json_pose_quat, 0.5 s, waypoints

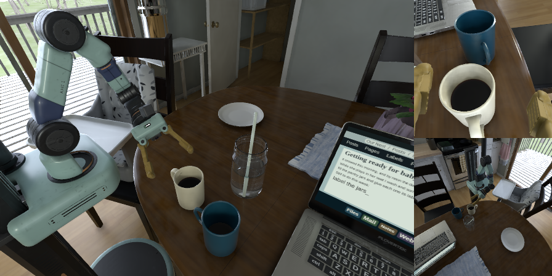R 231 -189 141, -13 -85 -52, -89 33 -31, 100. Camera 18 -528 513, 57 55 -61, 68 -74 -4
{"arm": {"position": [0.231, -0.189, 0.141], "rotation": [0.308, 0.436, -0.754, 0.384], "gripper": 0.100}}

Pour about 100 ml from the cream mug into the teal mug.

{"arm": {"position": [0.252, -0.169, 0.133], "rotation": [0.359, 0.571, -0.637, 0.373]}}
